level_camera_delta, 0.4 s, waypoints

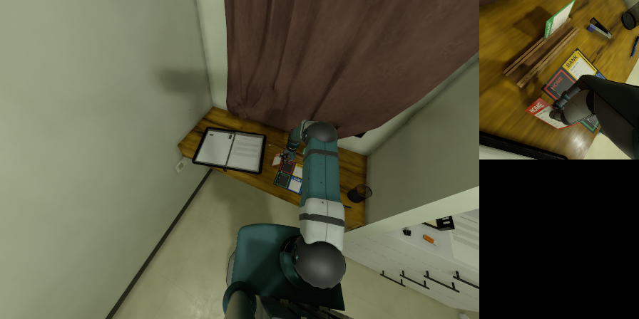R 279 868 618, -54 80 26, 72 60 -36, 0, tips 15 38 124, 21 49 125, 5 52 125. Base. Camera 1734, 0 82 57, 100 0 0

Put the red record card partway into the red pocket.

R501510501492508502500t501509497i500498499m500499500 B500500500
